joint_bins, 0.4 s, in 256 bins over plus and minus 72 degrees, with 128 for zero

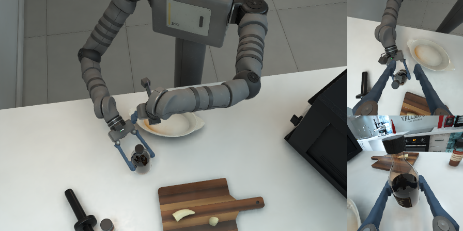R joints 39 28 -39 96 -127 51 -34, 662 -16 67, 53 76 -37, 82 -58 0, 75. L joints 96 12 -71 64 -115 124 -135, 569 -30 252, -19 -35 -92, -52 83 -21, 55. Camera 1163 239 1506, -45 -12 -89, -29 96 2

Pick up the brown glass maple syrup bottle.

128 128 128 128 128 128 128 127 137 105 105 89 119 129 102 112
